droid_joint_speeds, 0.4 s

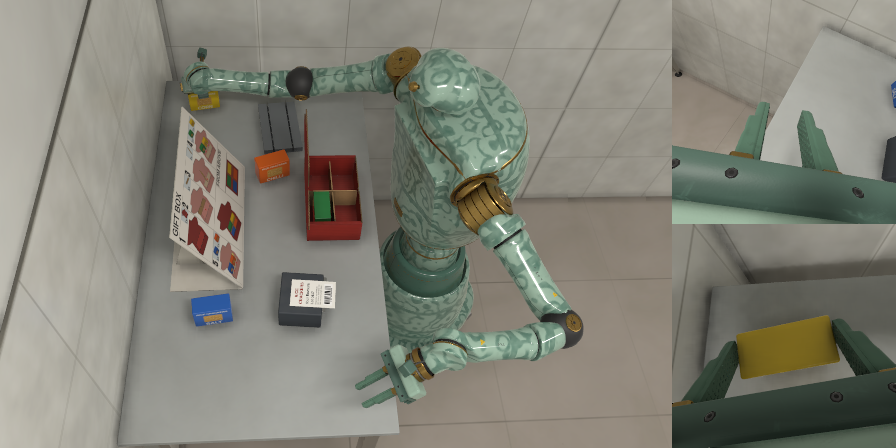R joints 69 28 -14 36 21 -109 -68, 593 -602 928, -6 -64 -76, -100 8 1, 95. L joints -38 65 55 119 81 -53 -154, 462 529 1044, 85 2 -53, 2 -100 0, 31. Torso joints 308. Base. Camera 733 915 2352, -22 -52 -83, -95 32 5

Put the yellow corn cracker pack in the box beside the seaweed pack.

[-0.28, -0.02, 0.36, 0.79, 0.17, -0.73, 0.13, 0.18, 0.00, 0.00, 0.00, 0.00, 0.00, 0.00, 0.00, 0.72, 0.000, 0.000, 0.000, 0.000]
